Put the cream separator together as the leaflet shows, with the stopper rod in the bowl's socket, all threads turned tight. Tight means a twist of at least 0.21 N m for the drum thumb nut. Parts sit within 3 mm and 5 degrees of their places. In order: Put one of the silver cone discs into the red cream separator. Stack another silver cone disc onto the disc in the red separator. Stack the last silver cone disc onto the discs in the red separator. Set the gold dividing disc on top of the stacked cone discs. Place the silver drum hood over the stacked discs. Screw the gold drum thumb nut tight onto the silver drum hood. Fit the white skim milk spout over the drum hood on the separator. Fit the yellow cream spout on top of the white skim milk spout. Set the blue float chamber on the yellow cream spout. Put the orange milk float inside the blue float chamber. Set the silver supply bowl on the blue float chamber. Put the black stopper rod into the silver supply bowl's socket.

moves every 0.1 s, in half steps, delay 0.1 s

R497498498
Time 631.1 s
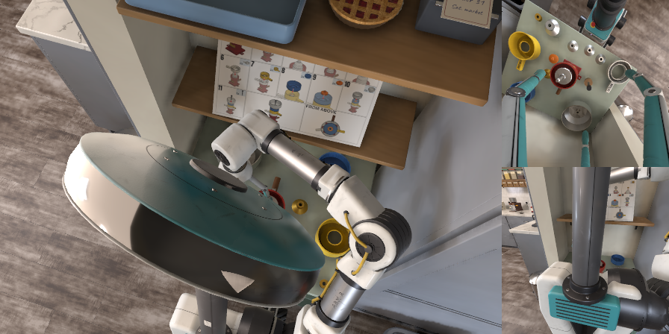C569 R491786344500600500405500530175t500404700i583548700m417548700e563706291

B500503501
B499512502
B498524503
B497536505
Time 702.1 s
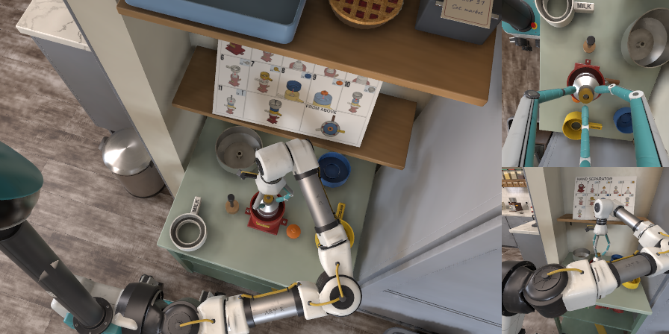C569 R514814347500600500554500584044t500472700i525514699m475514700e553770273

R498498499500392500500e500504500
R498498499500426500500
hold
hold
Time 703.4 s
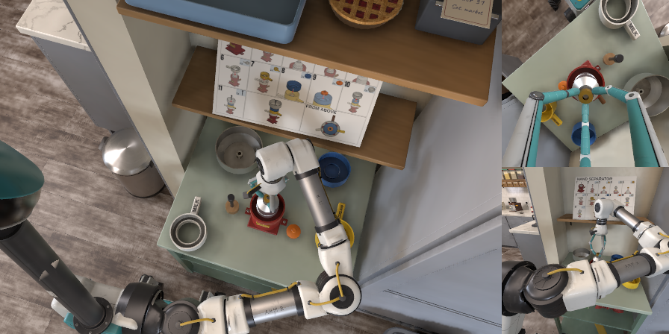C569 R515814347500600500489500599028t500481700i518510700m483510700e553771273

R497498501500510500500t500502499i498499499m501499499
R496498499501516498500t500509497i491495497m508495497
R497498498501540498500t500516495i483491494m516491494
R497496498500570500500t500520493i478488491m521488492
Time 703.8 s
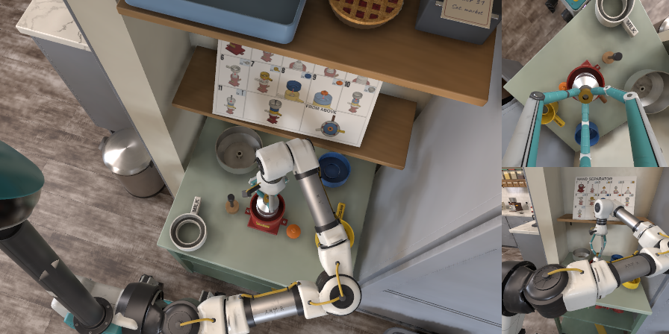C569 R515814347500600500496500600024t500482700i517509700m484509699e553771273

R497496498500600500500e499496497
R497496498500618500500t500518494i478488491
R497496498500628500500
R497496498500632500500
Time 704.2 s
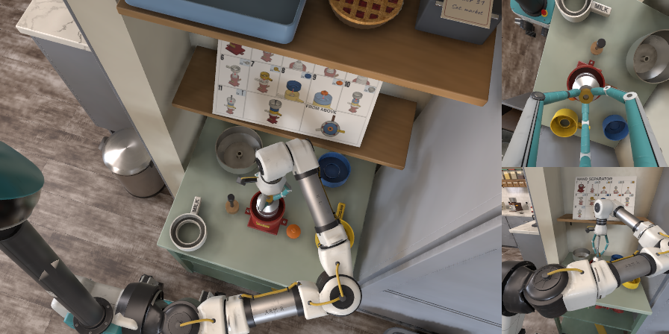C569 R515814347500600500542500591023t500483699i517509700m485509699e553771273

R497496498500632500500e499496497
R497496498500632500500
R497496498500632500500
R497496498500634500500
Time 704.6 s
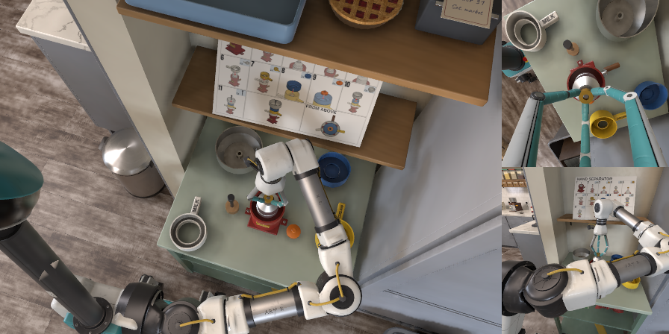C569 R514814347500600500594500535023t500483699i517509700m485509699e553770273

R497496498500634500500e499496497
R497496498500634500500
R497496498500634500500
R497496498500634500500
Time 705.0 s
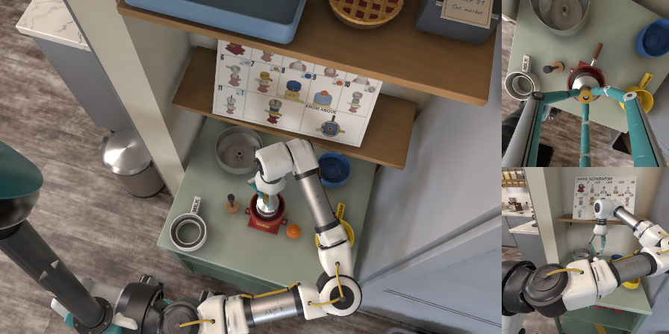C569 R514814347499600500591500459023t500483699i517509700m485509699e553770272

R497496498500634500500e501498496
R496496499498632499500
R497496498498632499500
R496496499500632500500
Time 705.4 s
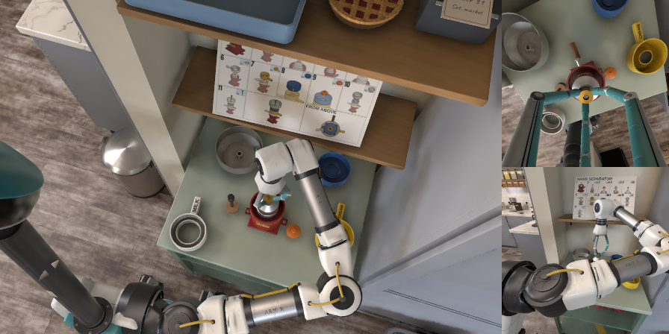C569 R514814347499600500536500407022t500483699i517509700m486508699e553769272

R497496498500634500500e501498496
R497496498500634500500
R497496498500634500500
R497496498500632500500e501498496
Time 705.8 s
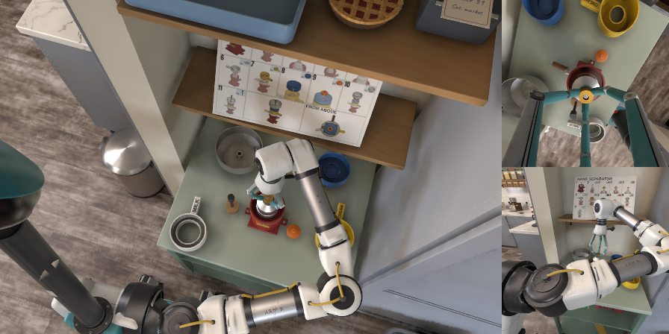C569 R514814348500600500451500413022t500483699i517509700m486508699e553769272

R497496498500632500500
R497496498500634500500
R497496498500634500500
R497496498500634500500e499494497
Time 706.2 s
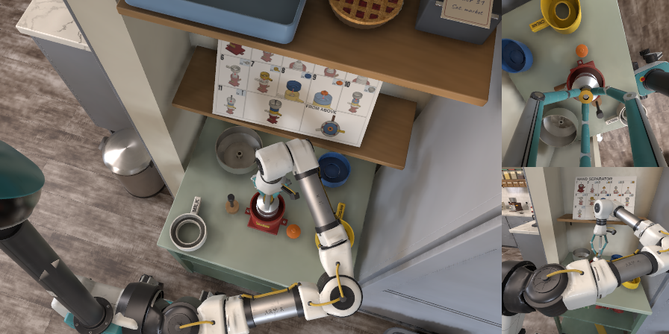C569 R514814348500600501404500473022t500483699i517509700m485508699e553768272

R496496499500632500500
R496496499500630500500
R496496499500622500500
R497496498500606500500
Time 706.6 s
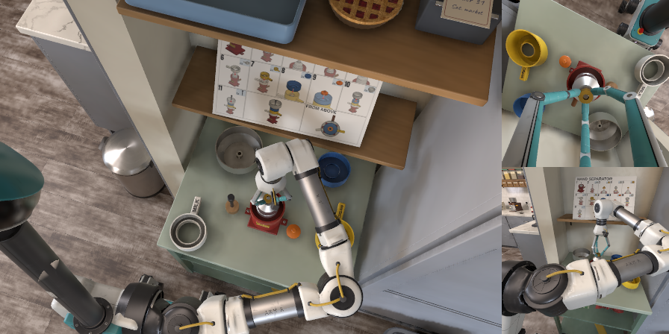C569 R515814348500600500412500548022t500483699i517509700m485508699e553768272

R496496499500572500500
R496496499500538500500
hold
hold
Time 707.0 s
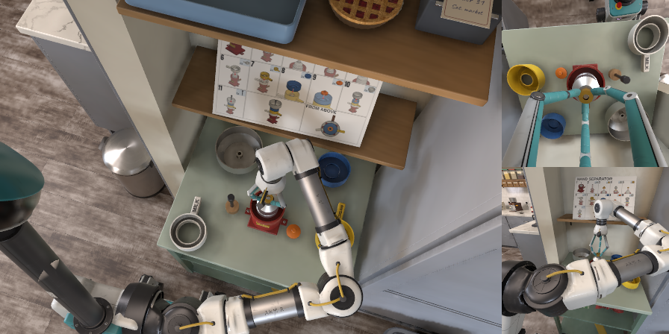C569 R515815347500600500438500578022t500483699i517509700m485508699e553768272

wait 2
R496496499500500500500t500509497i488494496m510494496
R496496499500498500500t500501500i500500501m500500501
R496496499500470500500t500499500i501500500m499500500
R496496499500434500500t500499500i501501500m499501500e501496496
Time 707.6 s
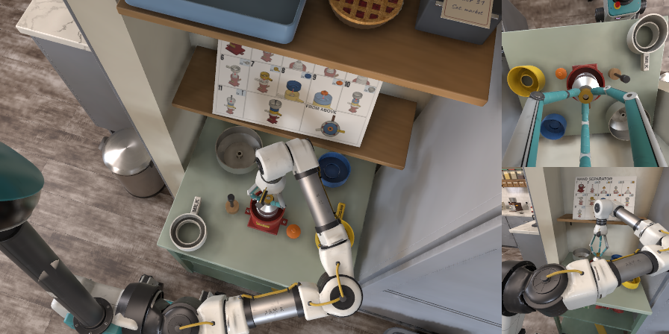C569 R515814348500600500439500579024t500482699i517509700m484509700e553768272

R496498499500400500500t500499499i502501499m499501499
R496498499500380500500t500498500i502501500m499502500
R496498499500370500500t500491500i507504500m493505500
R496498499500368500500t500490500i505504500
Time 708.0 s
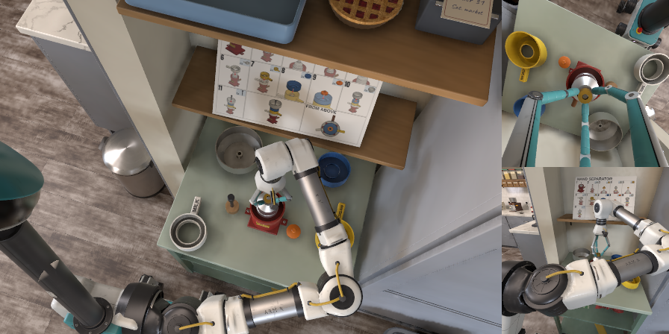C569 R514814348500600500405500532031t500478699i520511700m482510699e552767272

R496496499500366500500t500495500
R497496498502364501500e502504494
R497498498502364501500
R498498496500364500500
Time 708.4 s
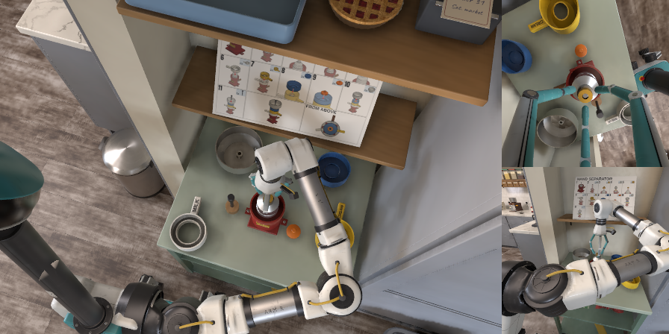C569 R514814348500600500410500455044t500471699i524514700m475514700e552768273

R495498497501366498500
R495498497501366498500
R498496496500364500500e501500496
R498496496500364500500
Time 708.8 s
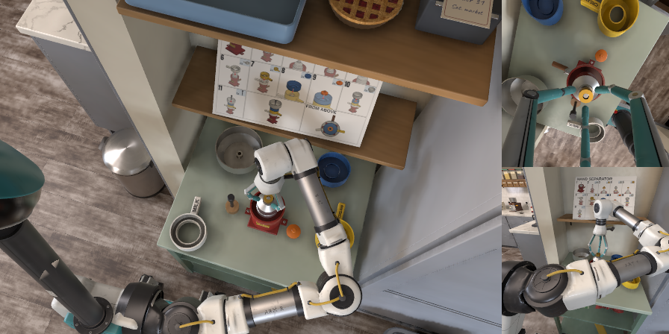C569 R514814348500600500460500409044t500471700i524514700m475514700e553769273

R498496496500364500500
R498498496500364500500
R499498497500364500500
R499498497500366500500
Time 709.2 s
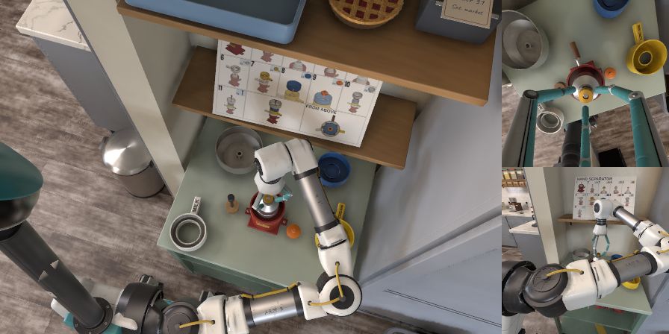C569 R514814347500600500547500411044t500471700i524514700m475514700e553769272

R498496499502366501500e502504494
R497498498500364500500
R498496499500364500500
R498498499500364500500
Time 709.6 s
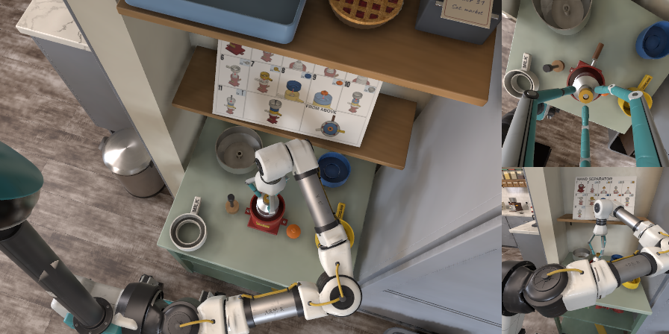C569 R514814347500600500596500471044t500471700i524514700m475514700e553770272

R498498499500364500500e502502494
R498496499500364500500
R498496499500366500500
R500496500500366500500
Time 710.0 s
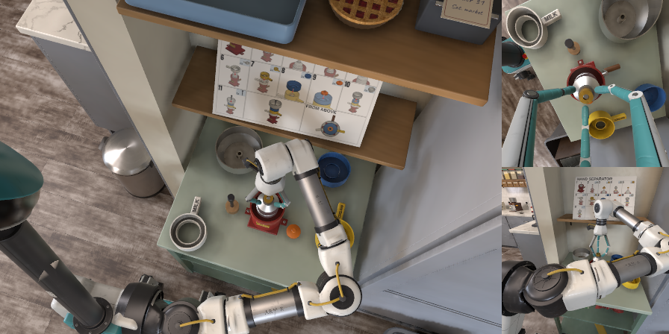C569 R514814347500600500587500548044t500471700i524514700m475514700e553770273

R500498500500364500500
R498498499500366500500e500504500
R497498501500376500500
R497496501500392500500
